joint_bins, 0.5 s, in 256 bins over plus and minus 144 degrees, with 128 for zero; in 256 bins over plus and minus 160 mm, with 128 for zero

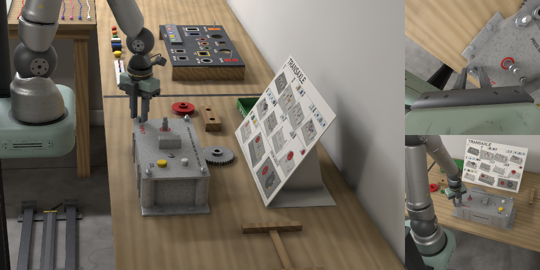R joints -15 9 -22 146 7 26 120, 322 -30 117, 0 0 -100, 73 -68 0, 27. Torso joints 576. Camera 173 -1766 957, 17 87 -46, 99 -16 6

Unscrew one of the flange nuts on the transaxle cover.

125 128 125 128 129 128 144 62 128
